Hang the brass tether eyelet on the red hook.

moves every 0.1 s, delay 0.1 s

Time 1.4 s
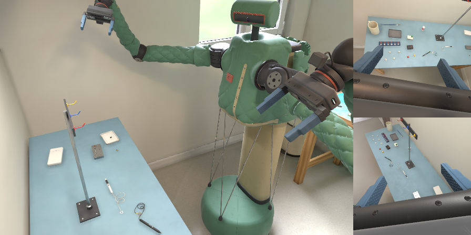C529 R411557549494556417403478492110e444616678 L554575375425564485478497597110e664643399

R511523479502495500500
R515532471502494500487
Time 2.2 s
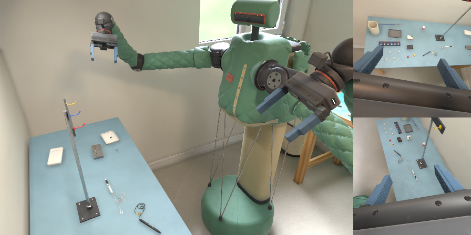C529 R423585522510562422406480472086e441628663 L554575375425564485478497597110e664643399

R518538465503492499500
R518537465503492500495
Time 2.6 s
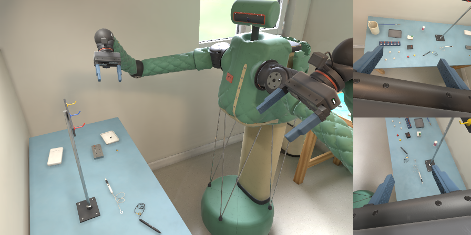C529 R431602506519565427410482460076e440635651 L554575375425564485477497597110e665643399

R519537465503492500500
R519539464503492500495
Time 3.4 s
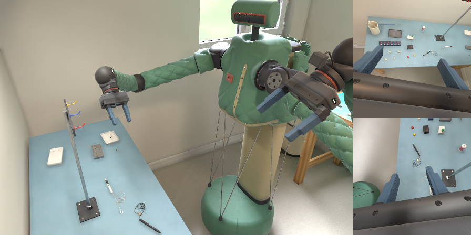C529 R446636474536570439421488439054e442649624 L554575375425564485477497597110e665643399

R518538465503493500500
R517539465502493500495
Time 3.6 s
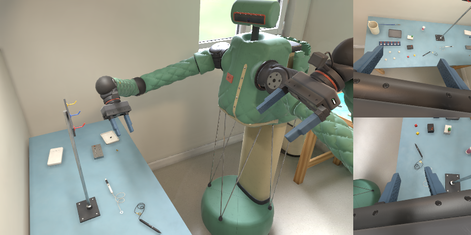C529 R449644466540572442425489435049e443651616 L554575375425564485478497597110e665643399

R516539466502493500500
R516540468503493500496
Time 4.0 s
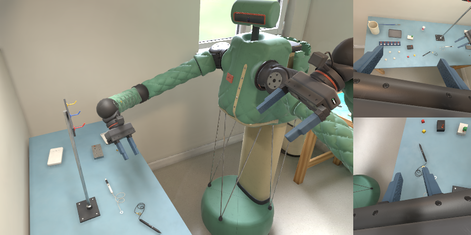C529 R456662451546574451433493426040e448656601 L554575375425564485477497597110e665643398

R512542470502493500500
R511544472503493500500
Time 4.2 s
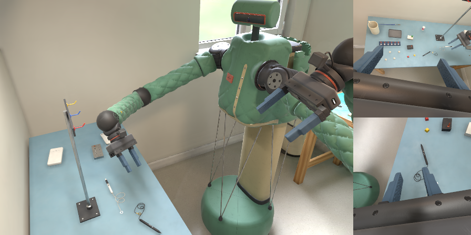C529 R459671444549574455437494422040e451658593 L554575375425564485477497597110e665643398

R509547474503493500500
R506548477502493500500
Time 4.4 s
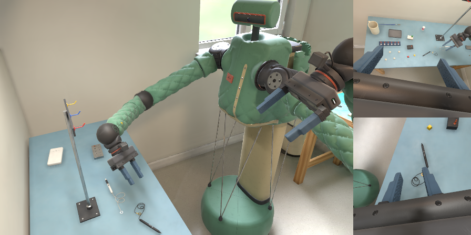C529 R461682438552575459442497419040e455660585 L554575375425564485477497597110e665643398

R504545482502493501500
R502540487502494501500
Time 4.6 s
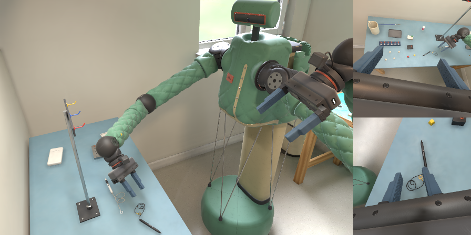C529 R462693433555575464446498416040e459662578 L554575375425564485477497597110e665643398

R499529493502496500500
R499522496501497500500
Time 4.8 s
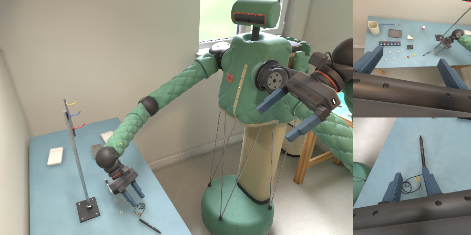C529 R462701430556576467450499413040e462663573 L554575374425564485477497597110e665642398

R499513498
hold
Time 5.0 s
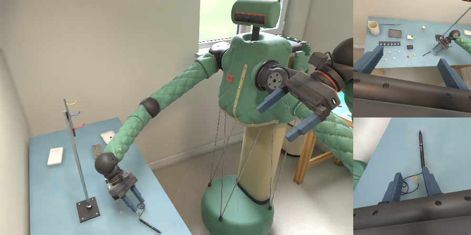C529 R462705429557576469452500412040e464664569 L554575375425564485477497597110e665642398

hold
hold
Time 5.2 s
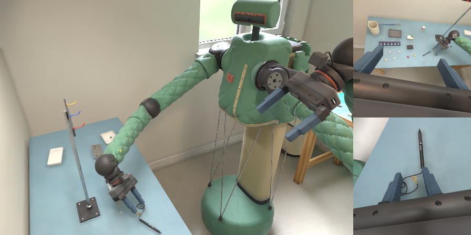C529 R462706429557576469452500412040e465664569 L554575375425564485477497597110e665642398

hold
hold
R501496502
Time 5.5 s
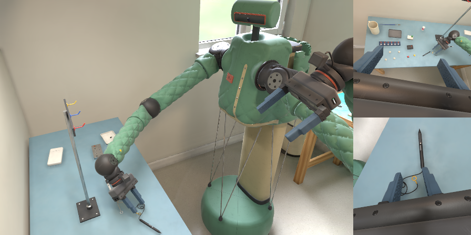C529 R462706429556576469452500412040e465664569 L554575375425564485477497597110e665642398

R501496503
hold
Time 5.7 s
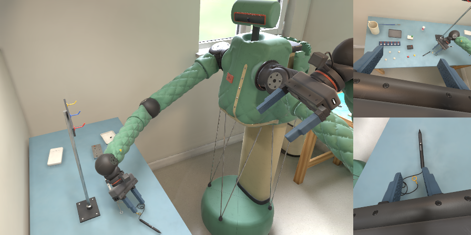C529 R462705429556576469452500412040e465664569 L554575375425564485478497597110e665642398

hold
hold
R502502500500500500478
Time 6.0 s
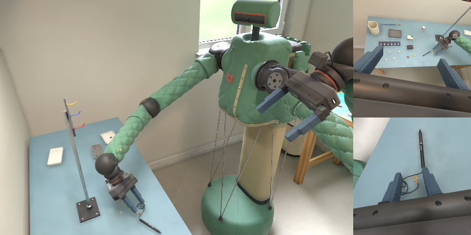C529 R462705429556576469452500412040e464664569 L554575375425564485478497597110e665642398

R502507500
R503512500
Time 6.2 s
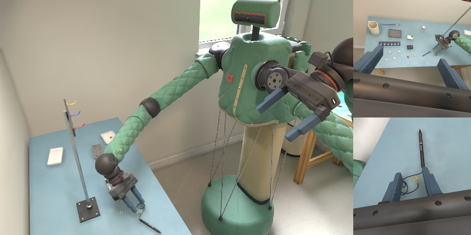C529 R462706429556576469452500412040e465664569 L554575375425564485478497597110e665642398

R502514500
R502512501
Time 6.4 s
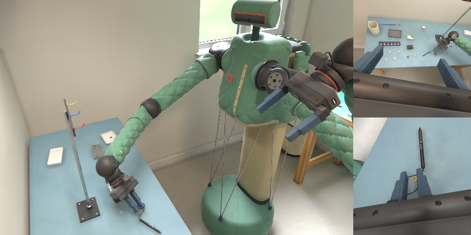C529 R462709429556576469452500412018e466665569 L554575375425564485478497597110e665642398

R501510501
R501507501
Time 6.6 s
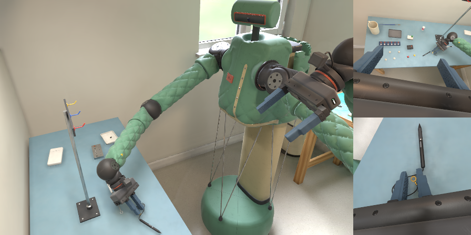C529 R463712428556576469452500412018e466667568 L554575375425564485478497597110e665642398

R501504501
hold
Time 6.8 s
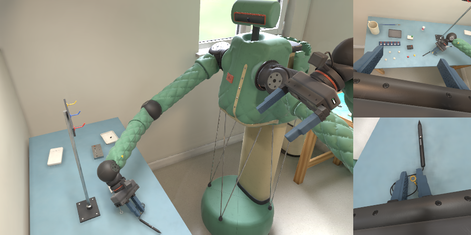C529 R463714428556576469452500412018e467667568 L554575375425564485478497597110e665642398

hold
R501499502500500500497
hold
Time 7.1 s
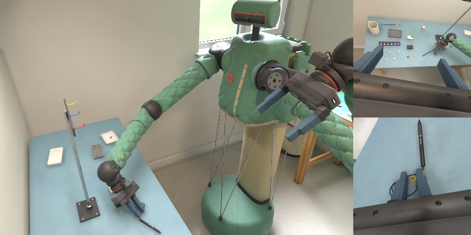C529 R463714428556576469452500412018e467667568 L554575375425564485478497597110e665642398

hold
R500499501500500500497
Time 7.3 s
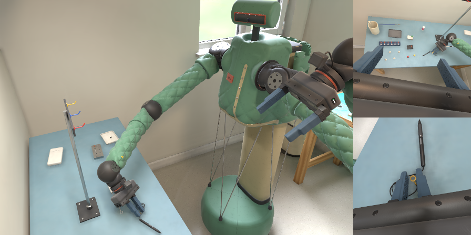C529 R463714428556576469452500412015e467667568 L554575375425564485478497597110e665642398

hold
R501500502500500500497
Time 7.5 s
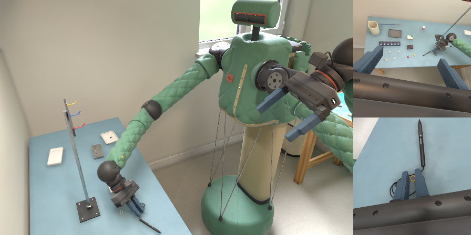C529 R463714428557576469452500412013e467667568 L554575375425564485478497597110e665642398

hold
hold
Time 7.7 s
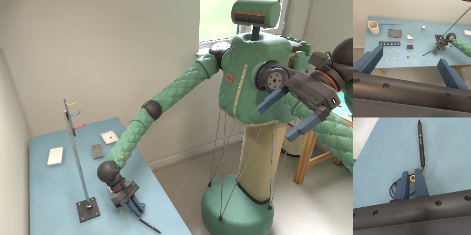C529 R463714428557576469452500412012e467667568 L554575375425564485478497597110e665642398

hold
hold
R501490501500500501497e505498490
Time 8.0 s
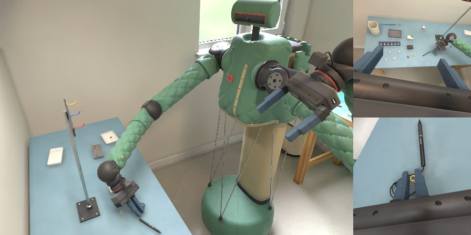C529 R463714428557576469452500412012e467667568 L554575375425564485478497597110e665642398

R501479501500500501497
R501465500500500500497
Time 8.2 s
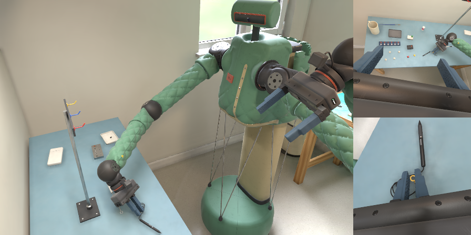C529 R463712428556577469452500412012e467668568 L554575375425564485478497597110e665642398

R502456500500500500497
R503450498499503500497
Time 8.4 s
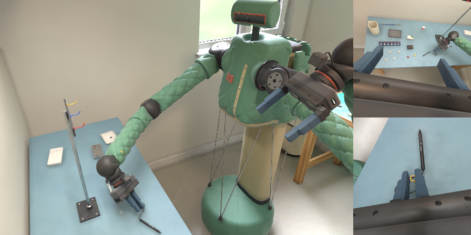C529 R463705428556577469452500413012e466666568 L554575375425564485478497597110e665642398

R504450497497507500497
R504455496494511500497
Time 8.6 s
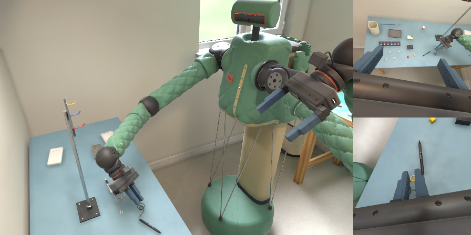C529 R463694427555576466449499414012e463662569 L554575375425564485478497597110e665642398

R504458496492515500497
R503462496492517499497
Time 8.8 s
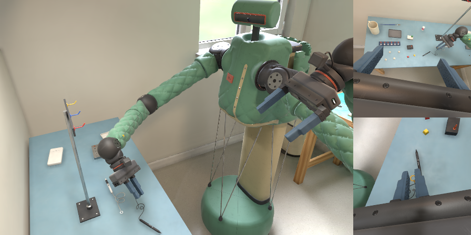C529 R464685426551575458441495419012e461660572 L554575375425564485478497597110e665642398

R504461495491518499497
R504461495491518500497e497504510
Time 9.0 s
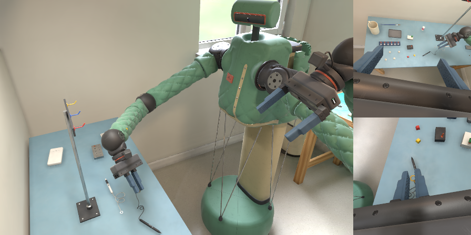C529 R465677425545572447431491428012e459660577 L554575375425564485478497597110e665642398

R504460496491518500497
R505460496491518500497
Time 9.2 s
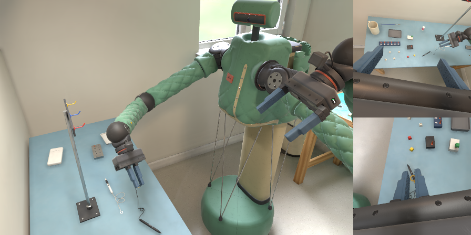C529 R466669424537568437422486439012e457661581 L554575375425564485478497597110e665643398

R505460496491518500497
R504461496491518500497
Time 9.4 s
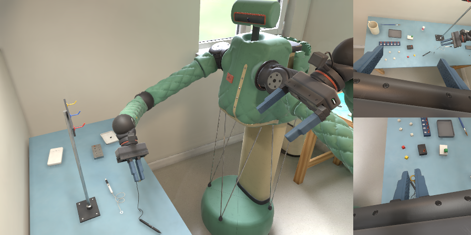C529 R467661422528564429415482450012e456661583 L554575375425564485478497597110e665643398

R504461496491518500497
R504461496492518500497
